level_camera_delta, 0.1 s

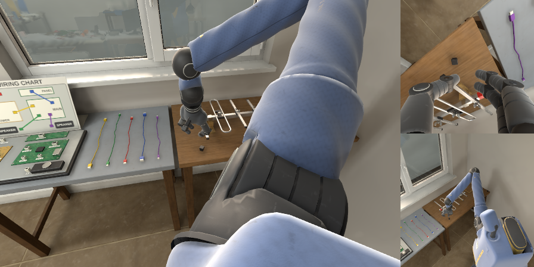R -23 533 650, 2 93 37, -88 -16 44, 32, tips 0 -28 177, 15 27 178, -15 26 178. Base. Head -63 40. Camera 653, 0 64 76, 100 0 0

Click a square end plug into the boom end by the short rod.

R502520491508511500500t500500500i500500500m500500500 B500500500
